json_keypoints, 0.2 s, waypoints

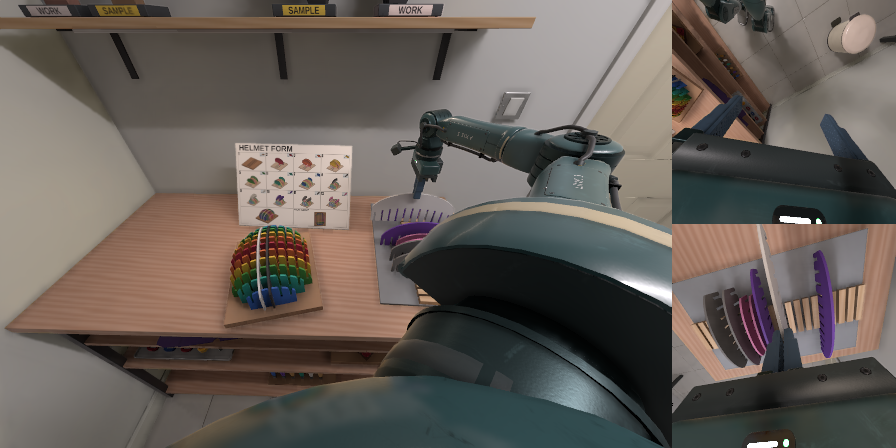R 341 -663 191, 0 0 -100, 67 -74 0, 3. L 270 330 458, 1 0 -100, 0 100 0, 110. Base. Head -45 41. Camera 89 -60 585, 54 -54 -65, -71 -71 0
{"right": {"points": [340.6, -662.5, 310.8, 333.3, -654.1, 190.8, 348.8, -671.3, 190.9]}, "left": {"points": [269.4, 329.8, 578.2, 270.2, 395.2, 458.3, 270.3, 265.2, 458.0]}, "base": [0.0, 0.0, 0.000], "head": [-0.784, 0.707]}

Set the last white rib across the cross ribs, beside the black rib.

{"right": {"points": [367.8, -637.1, 348.8, 361.1, -629.7, 228.8, 374.6, -644.7, 228.8]}, "left": {"points": [269.8, 330.1, 578.0, 270.6, 395.4, 458.1, 270.7, 265.4, 457.9]}}
